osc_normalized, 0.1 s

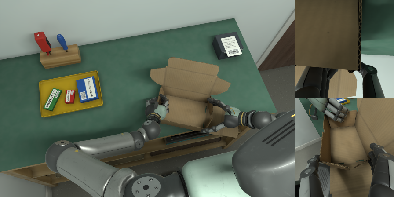R 389 -116 899, 46 67 -58, 85 -52 6, 126, tips 0 -74 145, 23 72 147, 0 71 147, -23 73 146. L 517 84 890, 74 -35 -57, 40 91 -3, 8, tips 0 15 145, 23 -17 145, 0 -11 147, -23 -5 146. Base. Camera 48 245 2004, 40 -9 -91, -22 -98 0

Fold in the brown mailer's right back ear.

[0.000, -0.002, -0.006, 0.000, 0.000, 0.000, -0.96, 0.000, 0.000, 0.000, 0.000, -0.018, 0.000, 0.000, -0.011, -0.002, 0.000, -0.009, -0.003, 0.000, 0.000, 0.000, 0.000, 0.000, 0.000, 1.00, 0.000, 0.000, 0.000, 0.000, 0.000, 0.000, 0.000, 0.000, 0.000, 0.000, 0.000, 0.000, 0.000, 0.000, 0.000]
